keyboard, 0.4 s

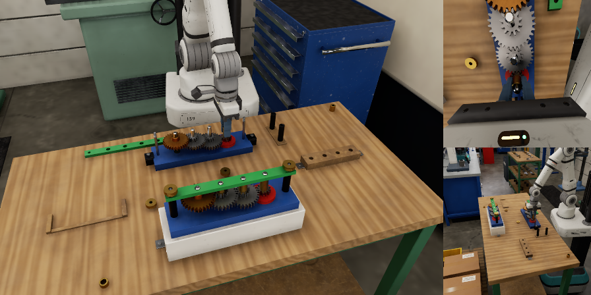R 7 654 890, 0 100 0, -28 0 96, 18. Base. Camera 724, -1 63 78, 100 1 0

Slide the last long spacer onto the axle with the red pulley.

> z14
